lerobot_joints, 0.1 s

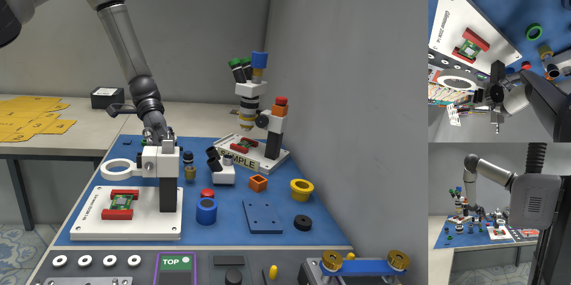R joints 117 -2 -23 114 -34 -47 12, 221 -368 137, -94 -33 -1, 18 -47 -86, 29, tips 5 17 103, 17 59 104, 5 57 103, -8 36 47. Torso joints 825. Base. Camera -266 -606 413, 89 19 -42, 24 -97 7
{"j1.pos": 117.2, "j2.pos": -1.9, "j3.pos": -23.4, "j4.pos": 114.4, "j5.pos": -34.1, "j6.pos": -46.6, "j7.pos": 12.4, "grip.pos": 36, "thumb_x.pos": 5.4, "thumb_y.pos": 16.7, "thumb_z.pos": 103.5, "index_x.pos": 16.7, "index_y.pos": 58.8, "index_z.pos": 104.4, "middle_x.pos": 5.0, "middle_y.pos": 57.3, "middle_z.pos": 103.1, "ring_x.pos": -8.4, "ring_y.pos": 35.8, "ring_z.pos": 47.3, "t1.pos": 825.1, "forward.pos": 0.0, "left.pos": 0.0, "turn_left.pos": 0.0}

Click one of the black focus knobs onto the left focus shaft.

{"j1.pos": 116.9, "j2.pos": -1.5, "j3.pos": -24.4, "j4.pos": 116.3, "j5.pos": -34.6, "j6.pos": -45.2, "j7.pos": 12.8, "grip.pos": 41, "thumb_x.pos": 5.9, "thumb_y.pos": 14.7, "thumb_z.pos": 103.4, "index_x.pos": 15.6, "index_y.pos": 62.8, "index_z.pos": 105.3, "middle_x.pos": 5.0, "middle_y.pos": 61.0, "middle_z.pos": 104.2, "ring_x.pos": -8.3, "ring_y.pos": 35.8, "ring_z.pos": 47.2, "t1.pos": 825.1, "forward.pos": 0.0, "left.pos": 0.0, "turn_left.pos": 0.0}
